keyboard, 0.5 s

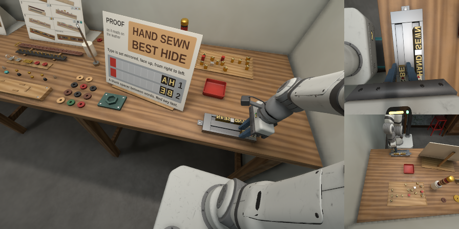R 266 504 265, -22 98 5, 23 0 97, 26. Base. Camera 541, 0 83 56, 100 0 0

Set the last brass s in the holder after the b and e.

> r26 w10 q2 l1
